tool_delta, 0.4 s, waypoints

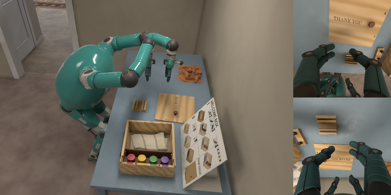R 40 890 1308, 2 100 -2, 5 2 100, 36, tips 0 -27 145, 12 26 147, -12 26 147. L 176 887 1302, -3 100 0, -5 0 -100, 36, tips 0 27 146, 12 -26 147, -12 -26 147. Base. Camera 1090, 2 63 77, 100 -4 0

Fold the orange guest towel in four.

R500500500t500500500i500499500m500500500 L500500500500500500501i500500500m500500500 B497570501
